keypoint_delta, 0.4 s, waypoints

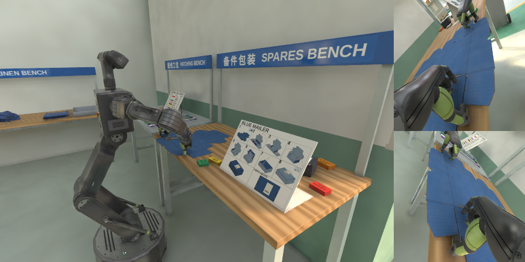R -99 540 1196, 0 98 19, -4 -19 98, 32, tips 14 14 108, 16 79 109, 6 43 74, -10 40 66, -22 39 60. L -279 539 1504, 16 98 -8, -84 18 52, 33, tips 15 -13 109, 16 -79 109, 6 -43 74, -10 -40 66, -21 -39 60. Base. Camera 543, -1 31 95, 100 3 0

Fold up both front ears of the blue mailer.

R496503504497497512498504483t509505500i500500500m500500500r500500500l500500500 L503503495497498500490502505t503497501i500500500m500500500r500500500l500499500 B500500500
